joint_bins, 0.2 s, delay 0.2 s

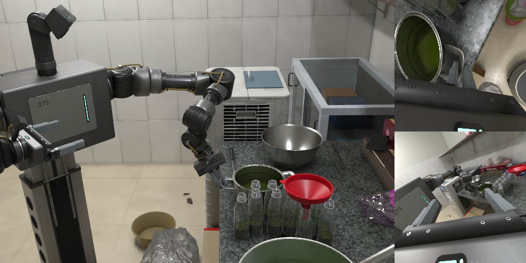R joints 53 44 -17 129 -53 30 -78, 398 -111 1275, -10 99 -7, 98 8 -17, 110. L joints 82 59 -102 130 -85 -45 -54, 448 417 910, 43 25 -87, -51 -73 -46, 11. Torso joints 773. Camera 1372 -499 1728, -69 59 -42, 67 75 -3

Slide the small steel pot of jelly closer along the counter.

127 128 128 128 128 128 127 255 138 111 109 130 132 130 153 0 130
